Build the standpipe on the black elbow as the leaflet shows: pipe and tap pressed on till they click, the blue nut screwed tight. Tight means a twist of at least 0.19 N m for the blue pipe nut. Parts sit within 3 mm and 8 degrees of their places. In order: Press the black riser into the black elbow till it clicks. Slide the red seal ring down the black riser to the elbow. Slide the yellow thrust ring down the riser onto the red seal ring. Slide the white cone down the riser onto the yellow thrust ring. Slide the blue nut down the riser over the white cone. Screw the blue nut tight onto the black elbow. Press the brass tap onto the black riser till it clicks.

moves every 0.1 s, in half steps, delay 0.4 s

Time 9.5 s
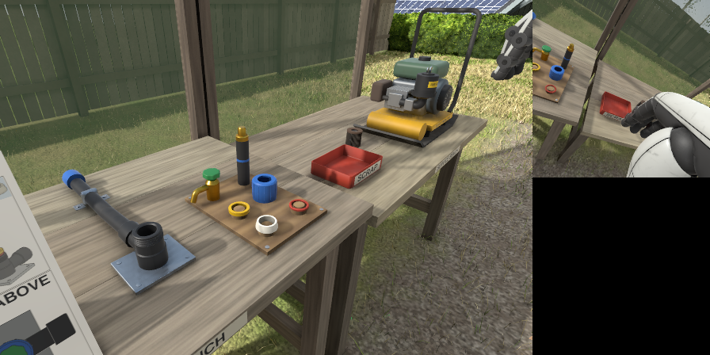C529 R608525374499600500455500589136t521485675i530648677m506649678r482650673l460647646e586453252

hold
B504502500
B515507500
R497500501 B528514500
B541520500
B549523500
B551524499
B548523499
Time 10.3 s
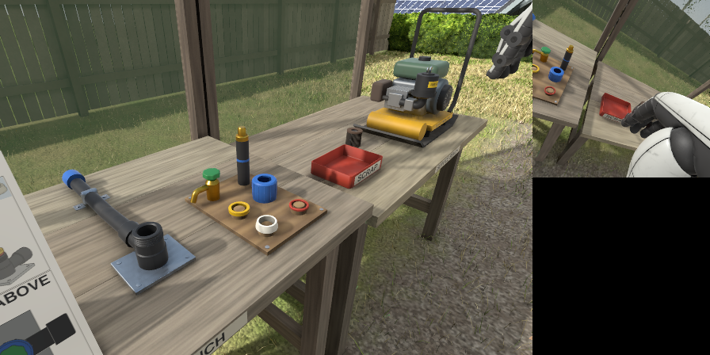C529 R605525376499600500455499589136t521484675i530648677m506649678r482650673l460647646e584453254

B541520500
B531515500
B518508500
hold
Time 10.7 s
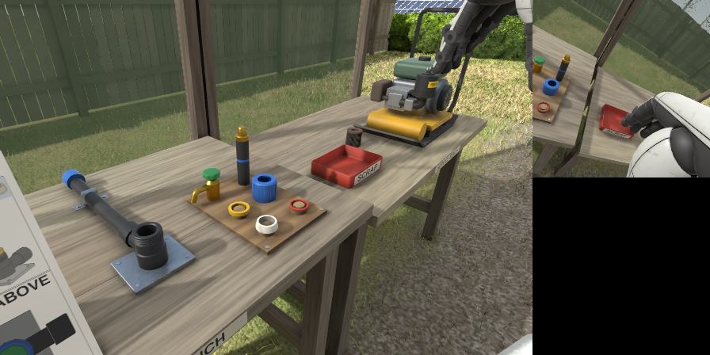C529 R587525390499600500455500589136t521484675i530648677m506649678r482650673l460647646e567453267

hold
hold
hold
hold
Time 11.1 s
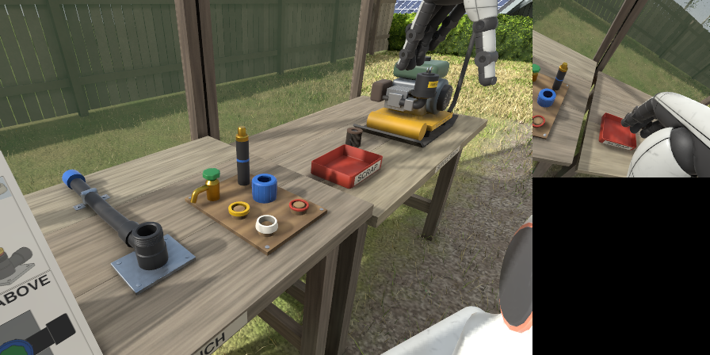C529 R576525399500600500455500589136t521484675i530648677m506649678r482650673l460647646e555453277

hold
hold
hold
R500508500e500508500
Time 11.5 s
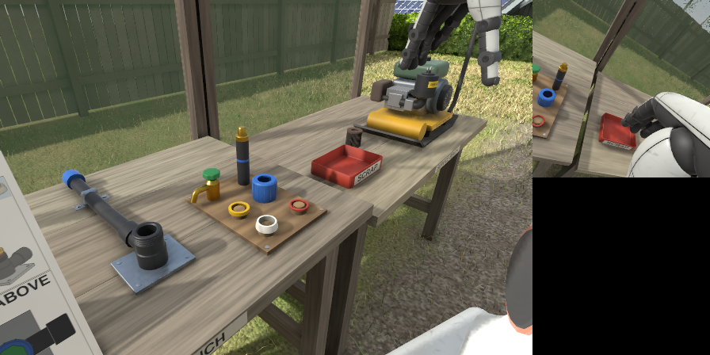C529 R577525398499600500455500589136t521484675i530648677m506649678r482650673l460647646e555453277

R500524500e500524500
R500540500e500538500
R500548500e500544500
R501550498e500544500
R499544497e500542500
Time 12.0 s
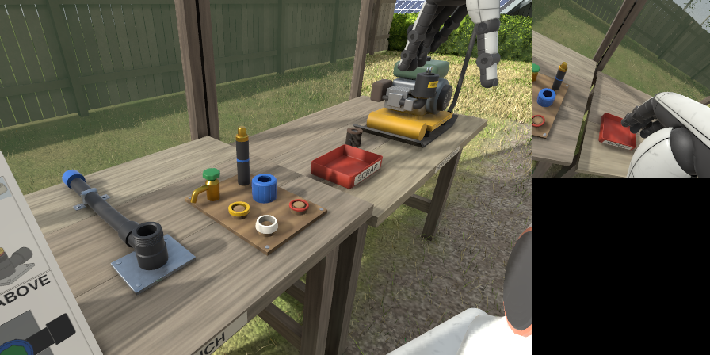C529 R577526398499600500455500589136t521484675i530648677m506649678r482650673l460647646e555453277

R498532499e499542497
R500514500e500528500
hold
hold
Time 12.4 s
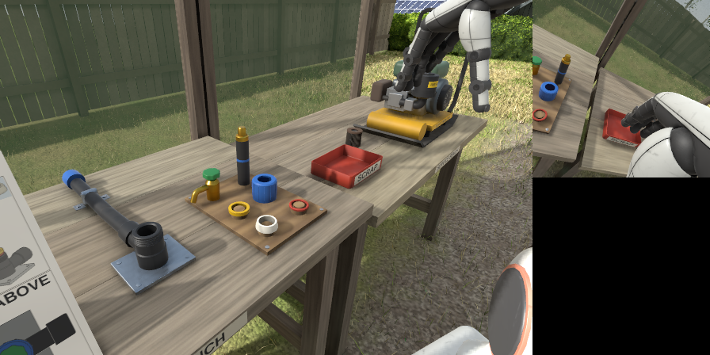C529 R577537398499600500455500589136t521484675i530648677m506649678r482650673l460647646e555462277

hold
hold
hold
Rr500499500
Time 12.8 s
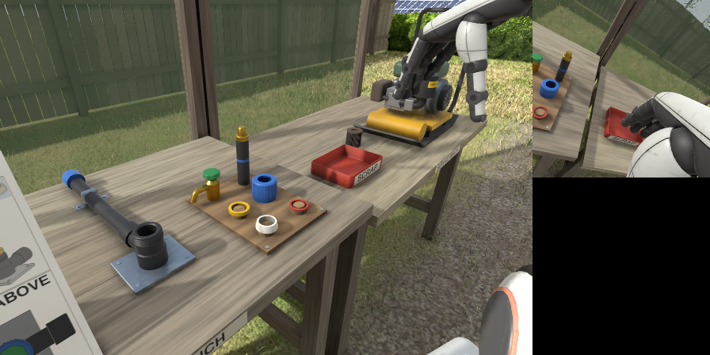C529 R577540398499600500455500589136t521484675i530648677m506649678r482650673l460647646e555468277

Ri502500500m501500500r500474501l501492504
Ri503500500m502500500r501432485l504456509
Ri503500500m503500500r503413443l509416484
Rr503442428l509421443
Rr502479442l506461435
Rr501498480l502493461
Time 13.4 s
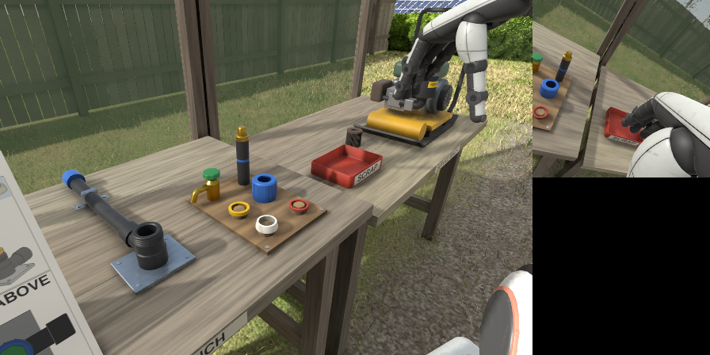C529 R577540398499600500455500589136t521485675i530648677m506649678r482648673l460647646e555468277

Rr501500497l500502486
R497500501t500502501i500495501m500498500r500500496l501500494
R482500505500496500500t500507501i500489501m500492500l500501496
R464500511500494500500t500513502i500486501m500488500
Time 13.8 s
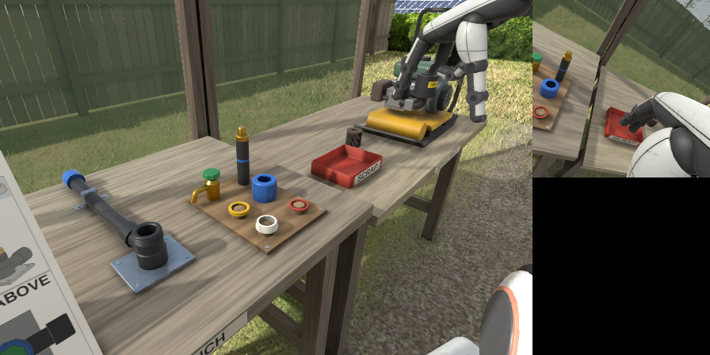C529 R577540398499600500455500589136t521484675i533648677m509649678r485557602l470553600e555468277

R439502522500490500500t500514501i501489500m500488500
R419504530500484500500i501489500m500488500
R406506535500482500500i500490500m500488500
R400506539502482501500t500503498i500489500m500488500
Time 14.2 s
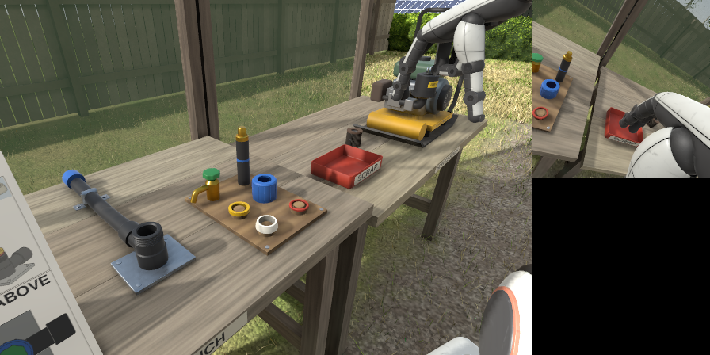C529 R576540398499600500455500589136t521485675i533645678m509648678r486557596l470555585e555468277

R395504539502482501500t500508500i500489500m500488500
R395506539501480503500t500511500i500489500m500488500
R396508537503480504500t500512500i500489500m500488500
R398510538503480504500t500510500i500488500m500488500
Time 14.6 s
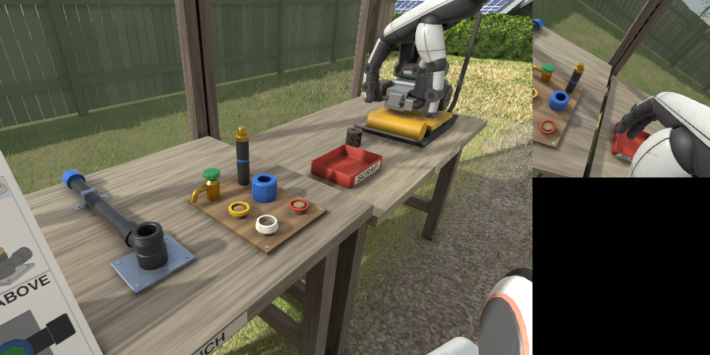C529 R560541404500600499445501584106t522501677i534626678m509630678r486557594l470556585e557468280

R396512537503482504500t500510500i500488500m500488500
R397516540501482503500t500511500i500489500m500488500
R400516539501482503500t500511500m500495500
R398518538503480504500t500511500m500495500
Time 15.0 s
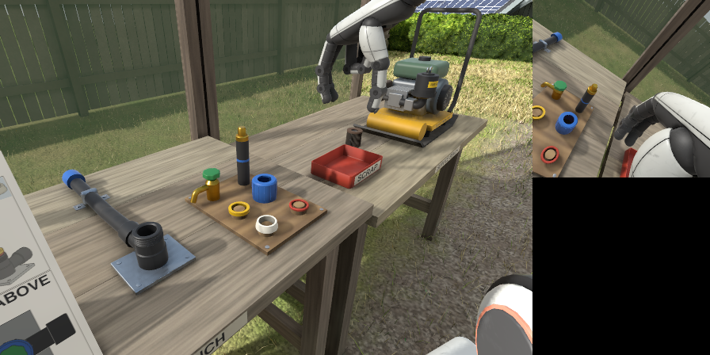C529 R537542413501600499434501575080t522512677i534612678m509614678r486557594l470556585e558468289

R398520538503482504500t500511500
R400520537503482504500t500507499i499495499m500494499r500501499l500500499
R403520536503482504500t500501500i500500499m500499500r500501500l501500500
R412518531501484503500t500501500i500501500
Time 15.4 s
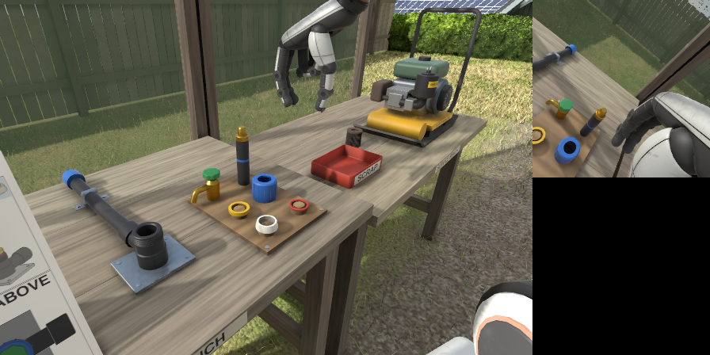C529 R518545420501600499425502566055t522523677i534599678m509601678r486557594l470556585e556470303

R433514524501488503500l500500501
R455508516503492504500
R478502509
hold
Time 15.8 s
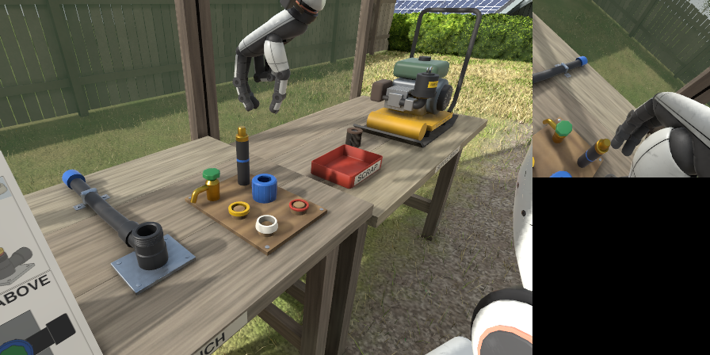C529 R493550429501600499415501553039t522535676i533595678m509596678r486557593l470556584e549475317

R501498498502500501500
hold
hold
hold
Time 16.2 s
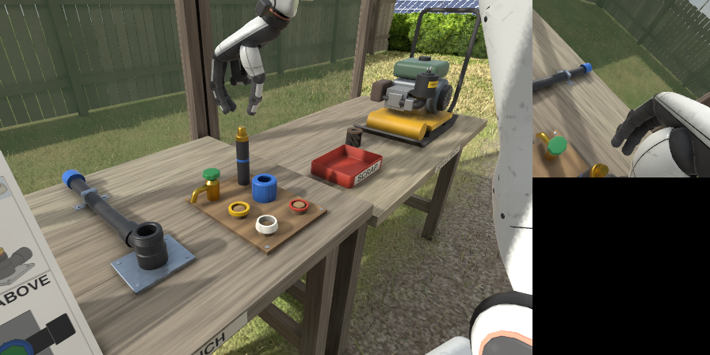C529 R482553433501600499412501548041t522535677i534597678m509597678r486558594l469556585e545479324

hold
R503498499
R504496497
hold
hold
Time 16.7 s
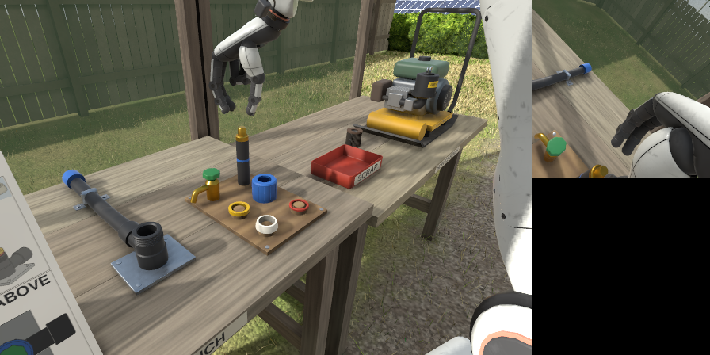C529 R482553433500600500412500548041t522535677i534597678m509597678r486558594l469556585e545478324

hold
R503514499
R505530498
R505550498
R504562497
R504572497
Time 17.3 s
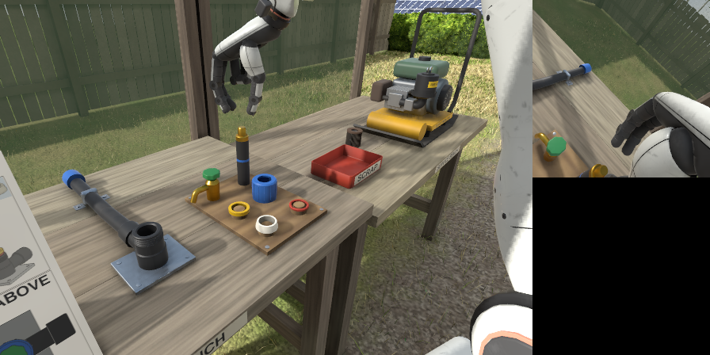C529 R482552433500600500412500548041t522535677i534597678m509597678r486558594l469556585e545478324

R504572497
R502570496
R501564498
R501552498
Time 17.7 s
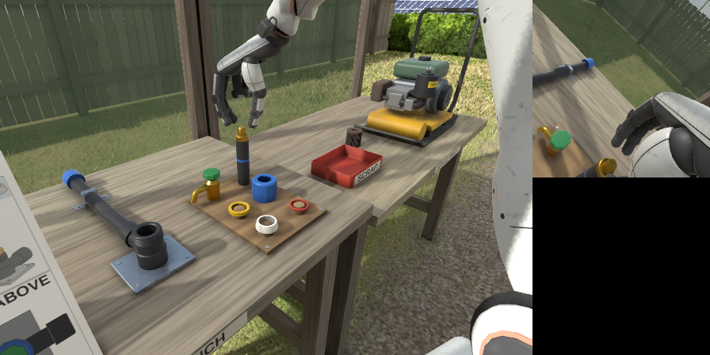C529 R483560433500600500412500548041t522535677i534597678m509597678r486558594l469556585e545479325

R501532498
R502516496
hold
hold
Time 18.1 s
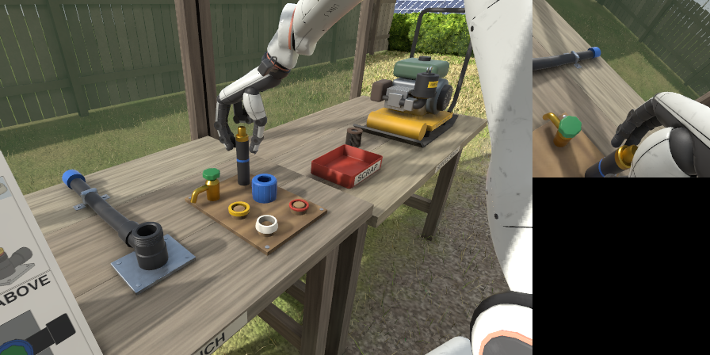C529 R483578433500600500412500548041t522535677i534597678m509597678r486558594l469556585e544481328

hold
R503494499499498502500t500503500i500497500m500497500
R504492497t500505500i500494500m500495500
Rt500505500m500495500
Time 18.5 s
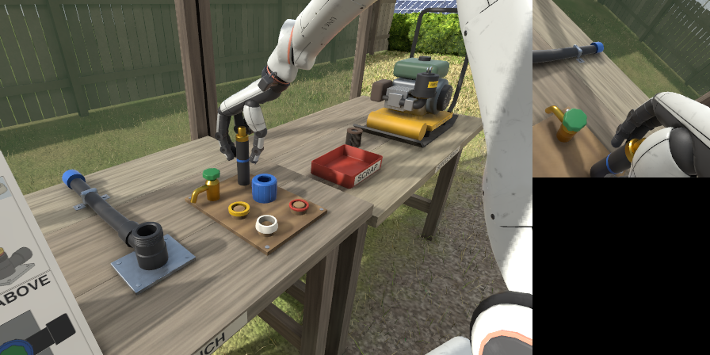C529 R483583433500600500412500548041t522535677i534597678m509597678r486558594l469556585e544482329

Rt499505500i500494500m500495500
Rt499504500i500494500m500495500
Rt500504500i500494500m500495500
Rt500499500i500494500m501500500
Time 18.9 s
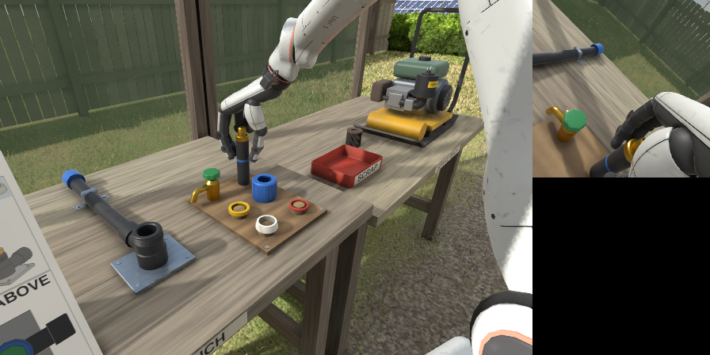C529 R483582433499600500412500547035t522538677i534594678m509594678r486558594l469556585e544482329

Rt501509497i499496498m500496498r500500499l501500499
R503498499t503527491i498489495m500488494r500500496l501500496
Rt505541484i497483493m499482492
R501496498t503532489i497485495m499485494r500500496l501501496
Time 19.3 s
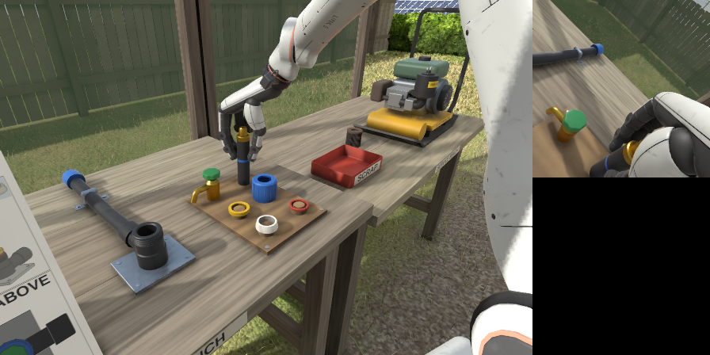C529 R483582433499600500412500547025t521542677i534587679m509589678r486558594l469556585e544482329

Ri497484495r500500496l501501496
Rt503532488i497483494m499484493r500500496
Rr500501496l500501497
Rt503534488r500501496l500501497
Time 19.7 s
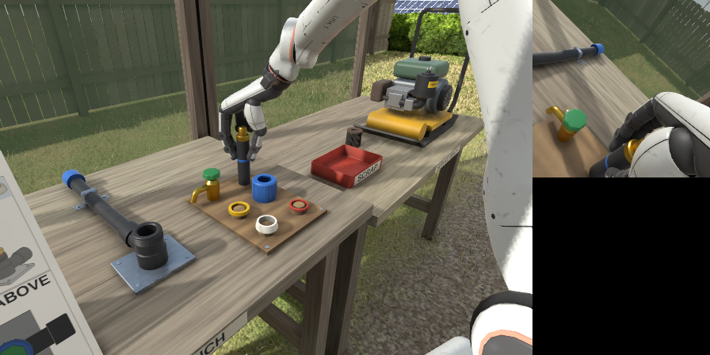C529 R484582433499600500412500547021t522545676i534587678m509588677r486557590l470556581e544482329

R501494498t503534487i497482493m499483492r500501496l500501497
R501480498t504535486r500501496l500501497
R501460498500498500500t504536486i496481493m500482492l500501497
R499432497500494500500m500482492r499502498l500501498
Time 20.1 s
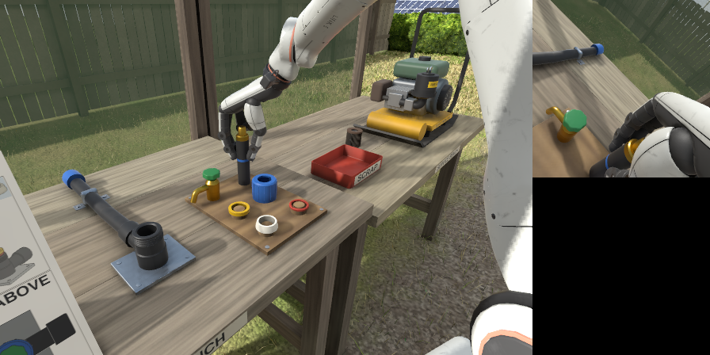C529 R483582433499600500412500547021t521545676i534587678m509588677r486558585l470557577e544482329

R496416489500492500500t504539484i496480492m499481491r499502498
R484414468500488500500t505543482i497478492m499479491
R471424444498484499500r500502499
R458448425498482499500
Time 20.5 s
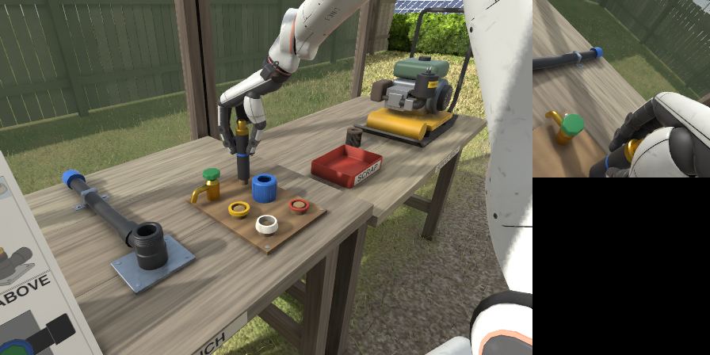C529 R483576432499600500411500546020t521545676i534586678m509588677r486559581l469559573e544481328

R451470412500482500500t505542482m499479490
R449480407500480500500
R449480407498480499500
R449480407497482501500
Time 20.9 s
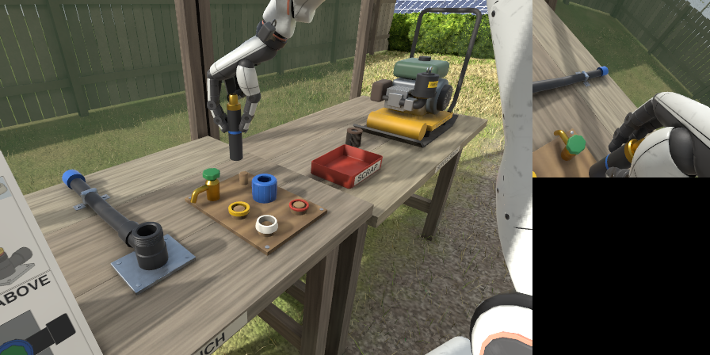C529 R479560424500600500407500537020t521545676i535586678m509588678r486561580l469559572e545477322

R449482407497482501500
R451480408497480501500
R451482408497480501500
R450484405497482501500
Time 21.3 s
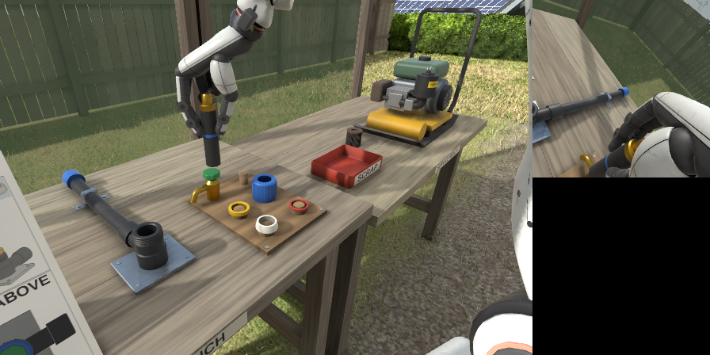C529 R469556407500600501403500525020t521546676i535586678m510588678r486561580l469559572e545473311

R452490406499482502500
R455496414499484502500
R458500420497486501500
R468502441497490501500
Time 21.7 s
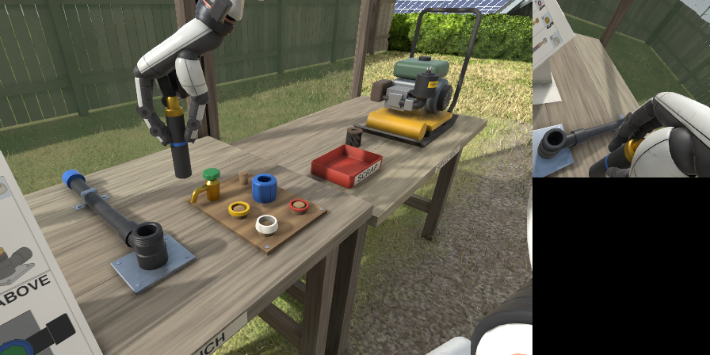C529 R457552385500600500400500509020t521546676i535586678m510588678r486561580l469559572e546471302

R480504459499492502500
R492502480
hold
Rt506542482i495478491
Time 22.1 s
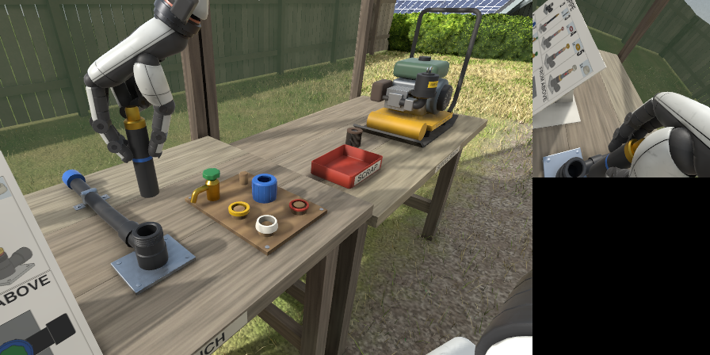C529 R447551367500600500400500498020t521546676i535586678m510588678r486561580l469559572e547469296

hold
R503500499
R505512494
R510524489
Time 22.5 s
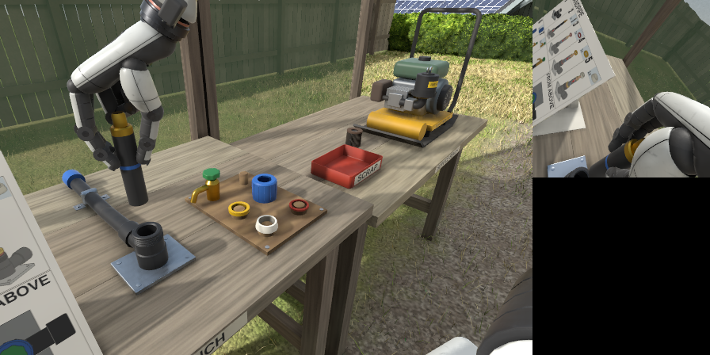C529 R445552363500600500400500496020t521546676i535586678m510588678r486561580l469559572e547469295

R511536485502500501500
R511540485504500502500
R510538489
R505530494
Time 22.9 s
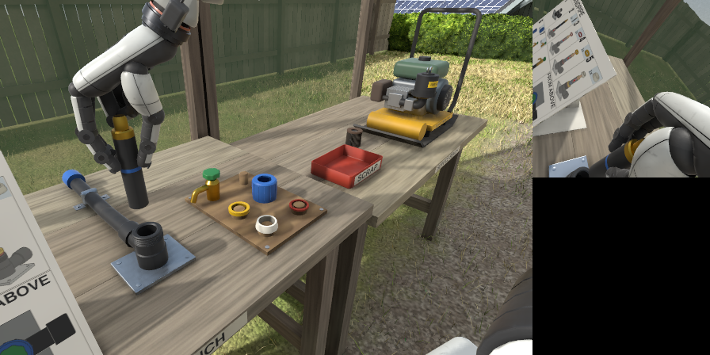C529 R445554362500600500400499496020t521546676i535586678m510588678r486561580l469559572e547469295

R503522499
R503516499
R503512499
R503512499
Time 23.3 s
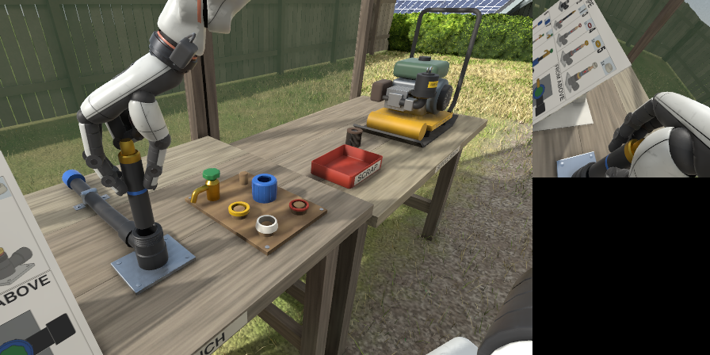C529 R447562360499600501400499496020t521545676i535586678m510588678r486561580l469559572e548469294

R503508499
hold
hold
R503498499
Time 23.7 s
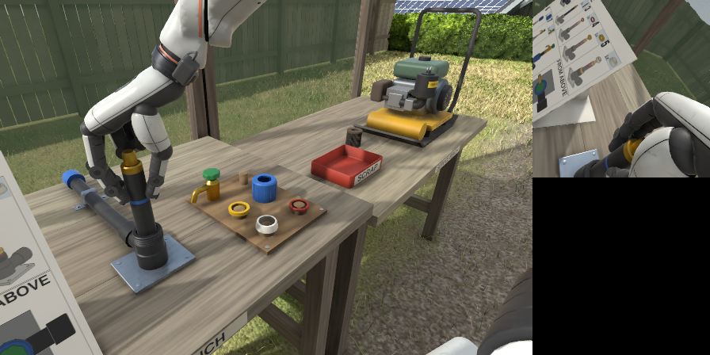C529 R447566360499600501400499496020t521545676i535586678m510588678r486561580l469559572e547469294

R503502499
R503506499t507542482
R503510499
R503510499
R503510499
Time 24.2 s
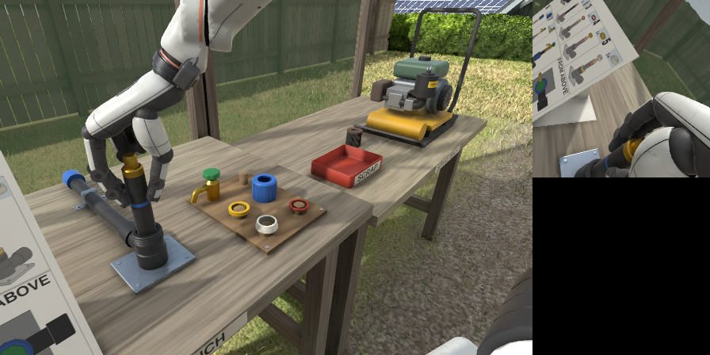C529 R447567360499600502400499496020t521545676i535586678m510588678r486561580l469559572e547469295

R503510499
R503510499
R503510499
R503510499
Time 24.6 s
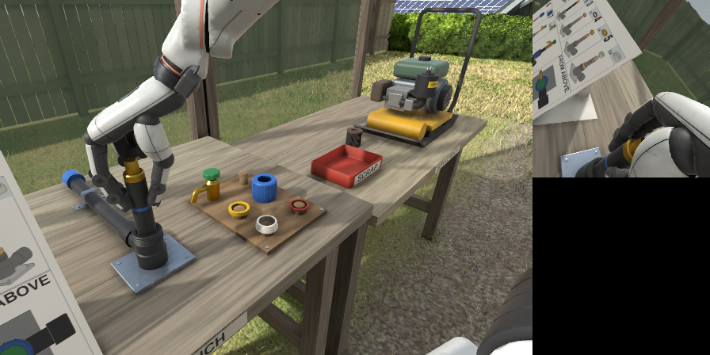C529 R447570360499600502400499496020t522545676i535586678m509588677r486561580l469559572e547469295

R504510497
R502508496
R502510496
R504512497
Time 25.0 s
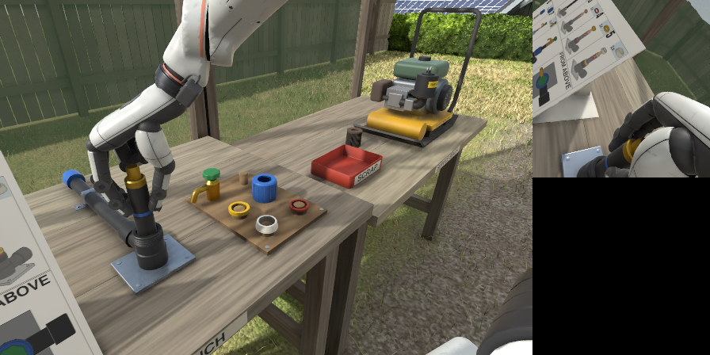C529 R447572360499600502400499496020t522545676i535586678m509588677r486561580l469559572e546469296

R504512497
R504514497
R504518497
R504522495
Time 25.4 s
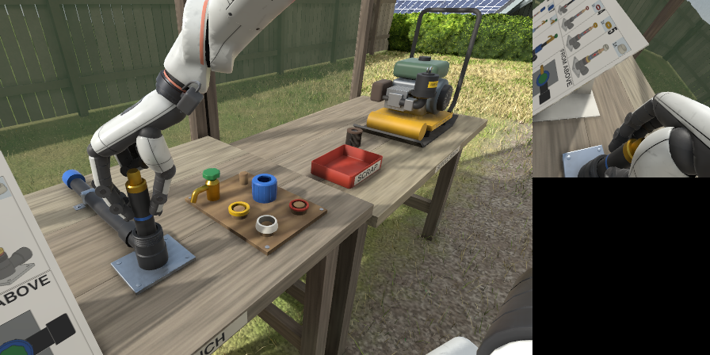C529 R447574360499600502400499496020t522545676i535586678m509588677r486561580l469559572e545469297

R504526495t505543482i495479492
R505530494
R505536494
R500498500500500500500
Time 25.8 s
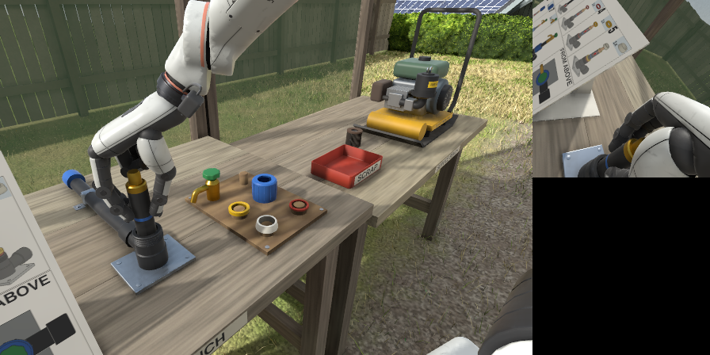C529 R447575361498600502400498496020t522545676i535586678m509588677r486561580l469559572e545469297

hold
hold
hold
hold
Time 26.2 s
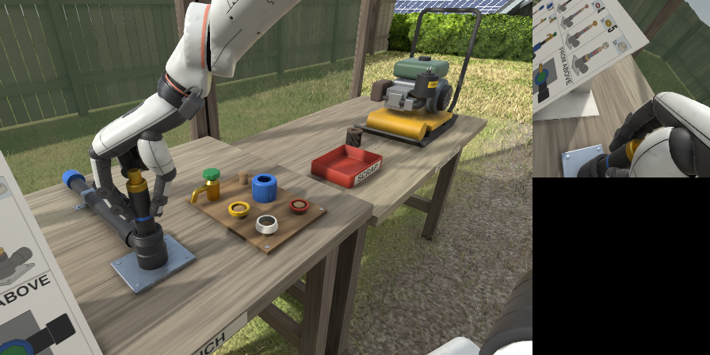C529 R447575361498600502400498496020t521545676i533586678m509588677r486561580l469559572e545470297

hold
R500498500
R500494500
R500492500
R500490500
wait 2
R503496499t502523493i498489497m499489496
R503500499t500501500i500499500m500499500
Rt500499500i500501500m500501500
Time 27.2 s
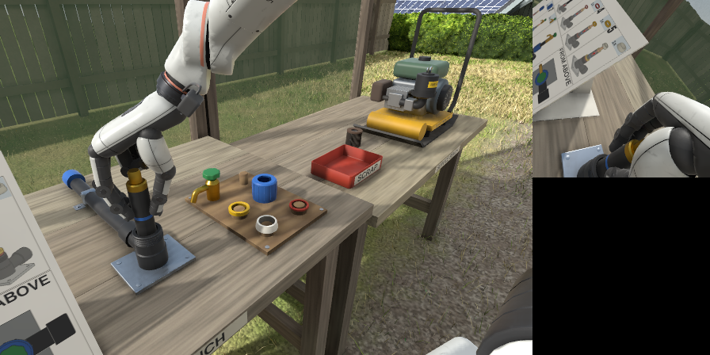C529 R447575361498600502400498496020t521545676i533586678m509588677r486561580l469559572e545470297

Rt500499500i500502500m500502500
Rt500499499m500502499
R500498500t500498500i500502500m500502500
R500482500t500492500i500509500m500509500r500497504l501498503
R503460499t500486500i500514499m500513500r500498504l501496505
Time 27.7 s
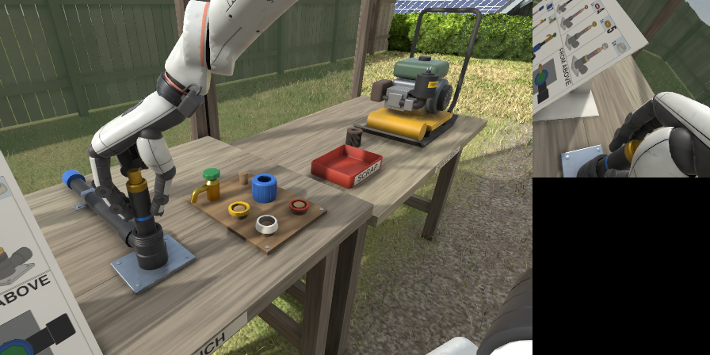C529 R447575361498600502400498496025t521542677i534588678m509590678r486561580l469559572e545470297

R503432499t500489500i500511500m500510500r500497509l501497508
R505412503t500495500l500499505
R518406509498498499500r500500505l501500503
R537414520t500501500r500500503l501500502
R563448535r500500503l501500502
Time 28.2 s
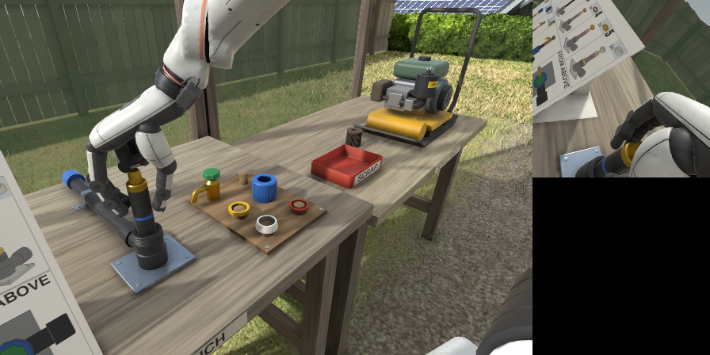C529 R447571361498600502400498496042t521535676i534597678m509599678r486559583l469557575e546469296

R584484547499498497500r500500503l500500503
R593514551r500500502
R595528552498498499500r500499502l500500502
R591538550498498499500
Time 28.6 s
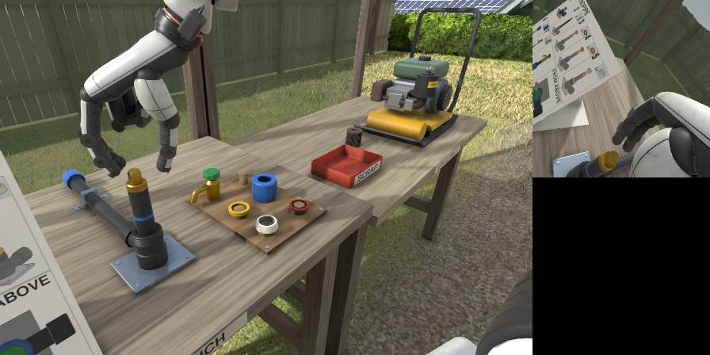C529 R449555362498600502400498495052t521529676i534603678m509603678r486558590l470556581e551468292

R589544551499498497500
R588546548
R589546547500498496500
R588546548500498496500
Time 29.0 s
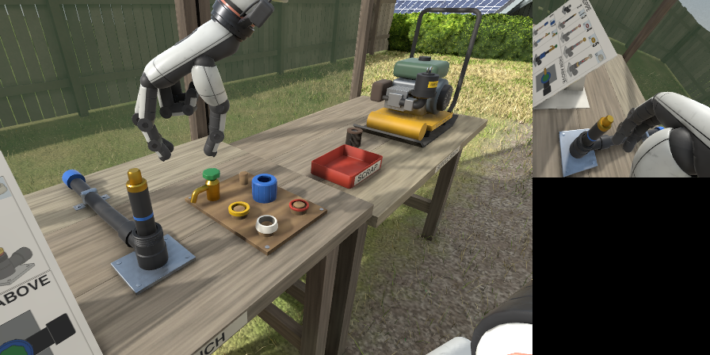C529 R468553373497600502400497494051t521530676i534602678m509603678r486558593l469555584e553468292

R588548548
R586550548499498497500
R585552545499498497500
R578554541
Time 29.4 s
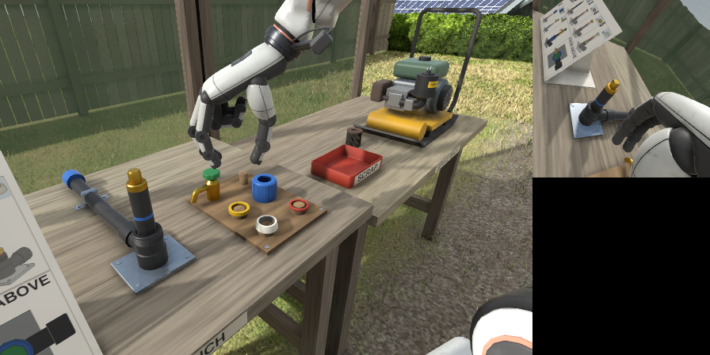C529 R487562384498600501400498493051t521530676i534602678m509603678r486557594l469555585e553469297

R567550536
R551540527
R534528516
R516514508501498498500
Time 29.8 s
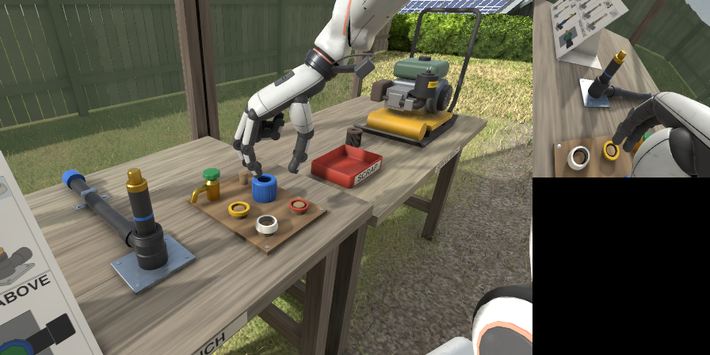C529 R503571393498600501400498491051t521530676i534602678m509603678r486557594l469555585e554471307

hold
R499498497501500498500
hold
R501498498
